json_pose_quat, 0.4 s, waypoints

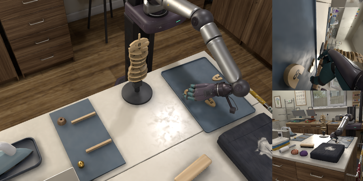R 568 -128 910, -81 6 -59, -8 -100 0, 42, tips 15 8 124, 15 86 126, 6 44 74, -10 40 66, -21 39 60. Base. Camera 1192 -831 1950, -56 35 -75, 52 85 1
{"arm": {"position": [0.568, -0.128, 0.910], "rotation": [0.016, -0.890, 0.035, 0.454], "gripper": 0.042, "thumb": [0.015, 0.008, 0.124], "index": [0.015, 0.086, 0.126], "middle": [0.006, 0.044, 0.074], "ring": [-0.010, 0.040, 0.066], "little": [-0.021, 0.039, 0.060]}, "base": [0.000, 0.000, 0.000]}

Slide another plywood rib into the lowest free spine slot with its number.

{"arm": {"position": [0.567, -0.132, 0.891], "rotation": [0.021, -0.890, 0.040, 0.455], "thumb": [0.015, 0.007, 0.125], "index": [0.015, 0.085, 0.125], "little": [-0.021, 0.039, 0.059]}}
